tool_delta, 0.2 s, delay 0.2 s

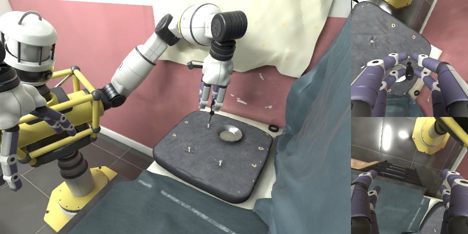R -446 455 445, 0 100 0, 24 0 97, 202, tips 29 -117 235, 29 116 235, -29 116 235, -29 -116 235. L 146 441 739, -6 97 25, 11 -24 96, 11, tips 29 19 235, 29 -18 235, -29 -22 235, -29 24 235. Camera 672, 0 58 82, 100 0 0

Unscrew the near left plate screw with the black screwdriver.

R500500500i500500500m500500500r500500500 L499496503501501485501t500500500i500500500m500548474r500450474
